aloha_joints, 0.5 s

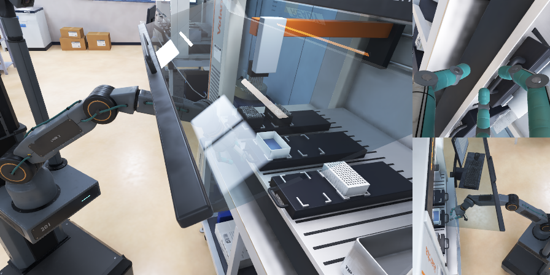R joints -34 48 53 -4 51 -29, 689 456 -17, 42 41 -81, 57 57 59, 43, tips 0 -26 147, 23 23 148, -23 18 147. Torso joints 389. Camera 952 -298 562, -40 75 -53, 86 50 6
[-0.590, 0.836, 0.923, -0.072, 0.896, -0.513, 0.30, 0.000, -0.026, 0.147, 0.023, 0.023, 0.148, -0.023, 0.018, 0.147, 0.389]

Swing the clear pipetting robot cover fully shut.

[-0.497, 0.407, 1.504, 0.246, 0.607, -0.719, 0.26, 0.000, -0.026, 0.146, 0.023, 0.014, 0.147, -0.023, 0.014, 0.147, 0.389]
